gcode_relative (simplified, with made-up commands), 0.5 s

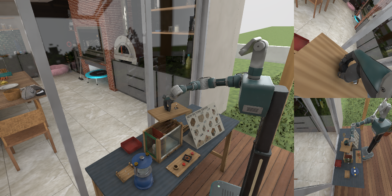R 619 33 1102, -3 0 -100, 83 -56 -3, 16, tips 14 28 125, 24 59 125, 6 59 126, -10 43 56, -22 42 51. Base. Camera 178 1203 1803, 43 -79 -43, -89 -46 -5

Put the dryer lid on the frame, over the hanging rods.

G91 G1 X-0.5 Y92.7 Z-28.6 A0.0 B0.3 C8.6 S1.2
M100 (thumb) 1.5 -0.1 -0.7
M100 (index) 0.1 -1.2 -0.6
